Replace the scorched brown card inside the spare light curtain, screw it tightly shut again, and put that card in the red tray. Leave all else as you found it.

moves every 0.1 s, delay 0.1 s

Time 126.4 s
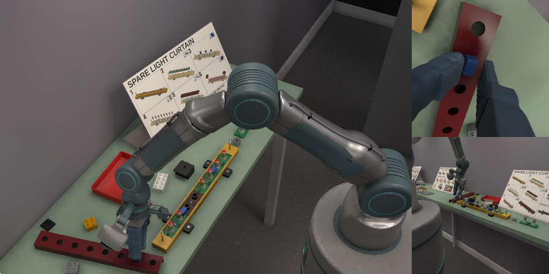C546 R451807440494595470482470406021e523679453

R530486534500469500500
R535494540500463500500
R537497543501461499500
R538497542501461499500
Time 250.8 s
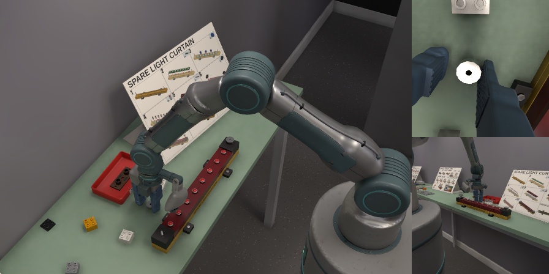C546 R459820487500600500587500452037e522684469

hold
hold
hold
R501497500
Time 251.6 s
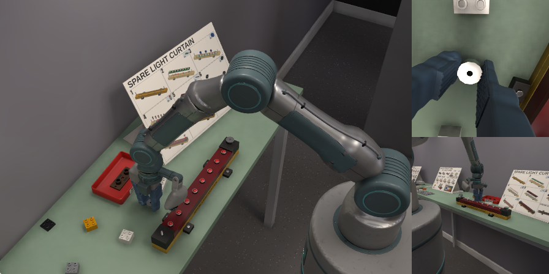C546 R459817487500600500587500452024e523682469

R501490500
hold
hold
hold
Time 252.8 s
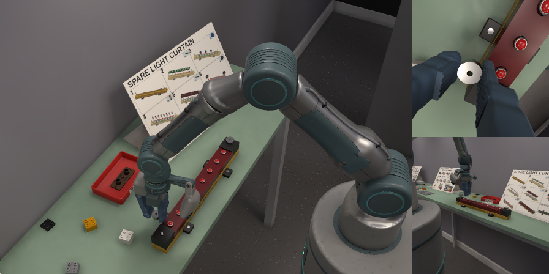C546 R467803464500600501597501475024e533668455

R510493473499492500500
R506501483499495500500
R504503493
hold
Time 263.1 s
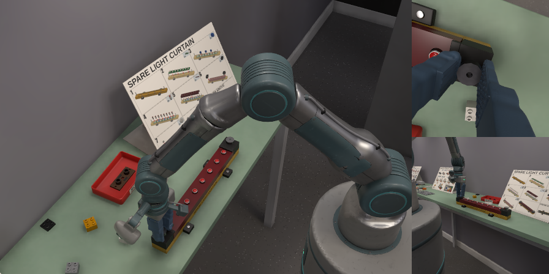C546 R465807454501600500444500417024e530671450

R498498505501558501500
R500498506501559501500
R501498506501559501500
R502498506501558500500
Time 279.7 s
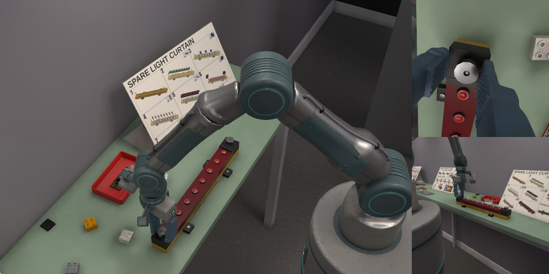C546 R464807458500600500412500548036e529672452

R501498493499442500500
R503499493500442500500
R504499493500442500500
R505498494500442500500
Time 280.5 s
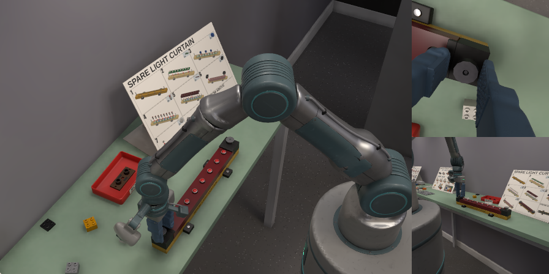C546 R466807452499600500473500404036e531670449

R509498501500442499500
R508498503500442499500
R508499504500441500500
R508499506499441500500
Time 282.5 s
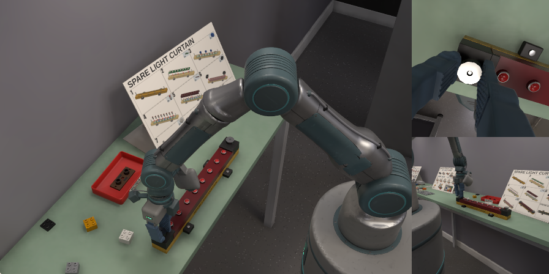C546 R469807459500600500548499588024e531670452

R504499496500556501500
R504499495499558500500
R503499494499559501500
R501499494499559501500
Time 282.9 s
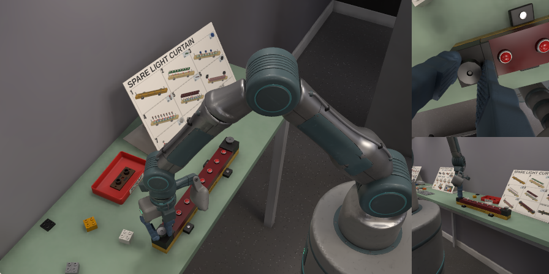C546 R470807457500600501593500536024e532669452

R500499494499558501500
R499499495500558501500
R498499495500558501500
R497499496500558501500
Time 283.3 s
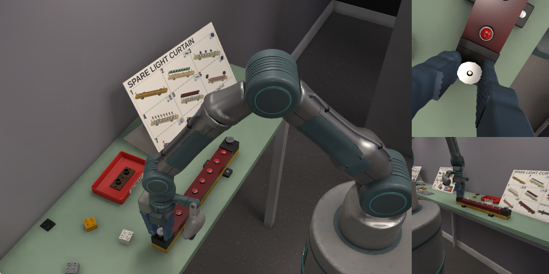C546 R470807455501600501589500454024e532669450

R496499497500558502500
R496499498500559502500
R496499499501559502500
R496499500501558501500
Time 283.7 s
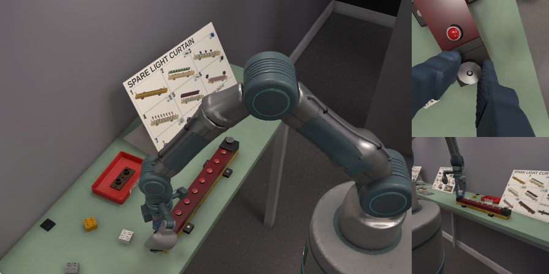C546 R468807453501600500525500403024e531670450

R496499501501558501500
R496499503501558501500
R497499504501559501500
R498499505501559501500
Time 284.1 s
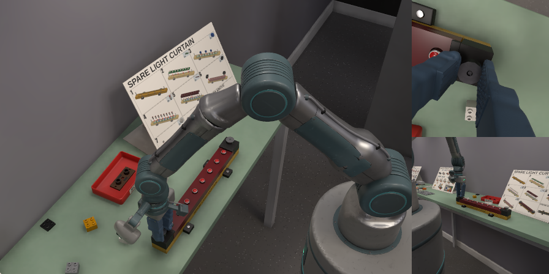C546 R465807454500600499444500417024e530671450

R499499505501558501500
R500499505501558500500
R501499505501558500500
R502499505501557500500
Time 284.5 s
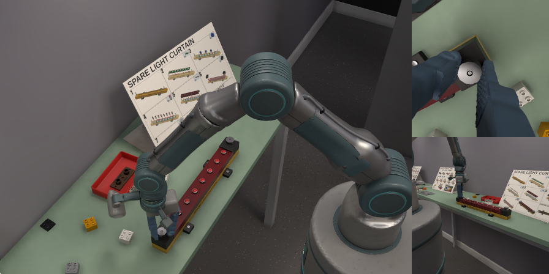C546 R464807456500600499401500487024e529672451

R503499504501546500500
R503499503501535500500
R503499502501529500500
R503499502500529500500
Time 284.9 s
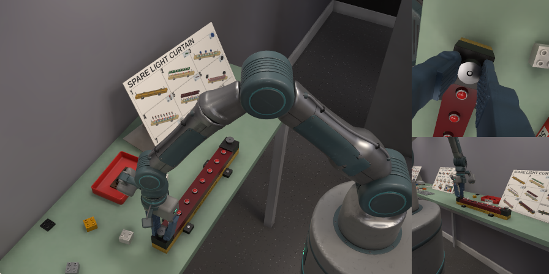C546 R465807458499600500414500551024e530672452

R503499502500529500500
R503499501500527500500
R503499501500518499500
hold
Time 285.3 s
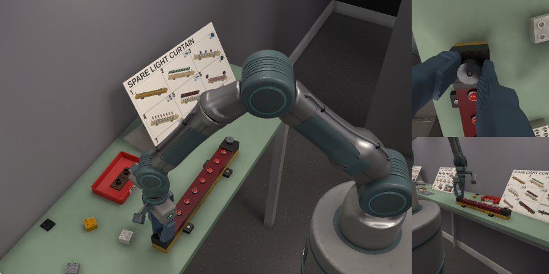C546 R465807458499600500442499581025e530671452

hold
hold
R502499500499502500512
hold
hold
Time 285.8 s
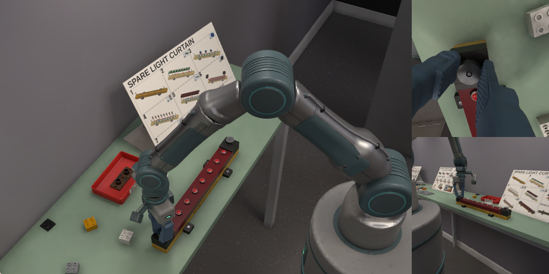C546 R465807459500600500444500583025e530671452

R502499500500501500500
hold
hold
R502495500
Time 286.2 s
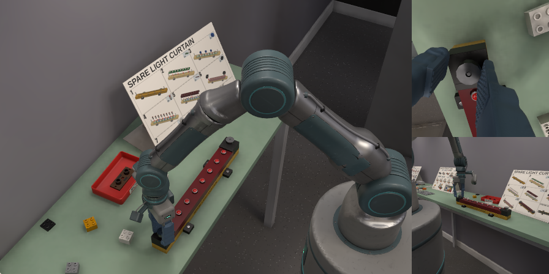C546 R465807459500600500445499584037e530671452

R501489502
R500477502
R500464502
R503454501
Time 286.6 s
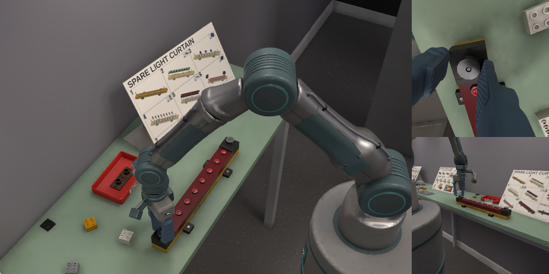C546 R465803459500600500445500584037e532669453

R505448500
R514450499500500500523
R526458497
R531469496
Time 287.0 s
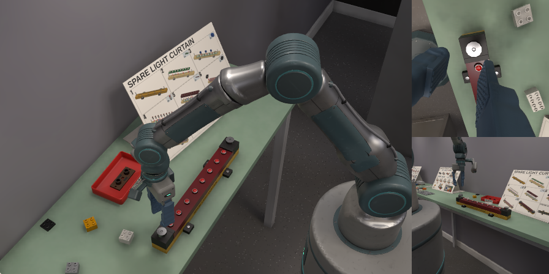C546 R469781459499600500445499584039e547657451

R528478497500500499500
R518487498
R509495500
R503499500
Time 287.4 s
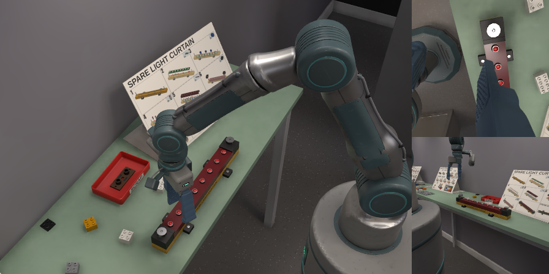C546 R478773457499600500445499584060e555652451

hold
hold
hold
hold
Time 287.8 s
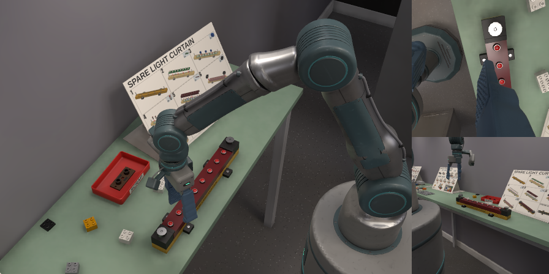C546 R478774457500600500445500584060e555652451

hold
hold
hold
hold
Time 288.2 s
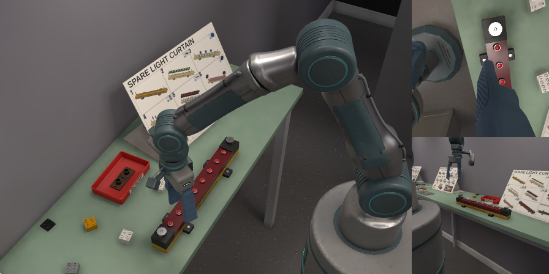C546 R478774457500600500445500584060e555652451

hold
hold
hold
hold
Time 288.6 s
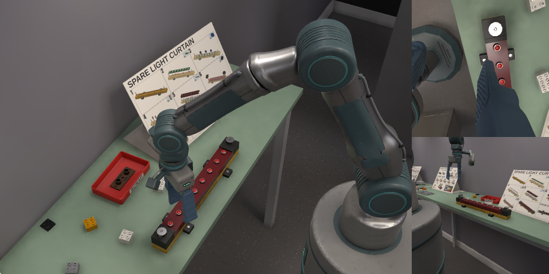C546 R478774457500600500445500584060e555652451

done
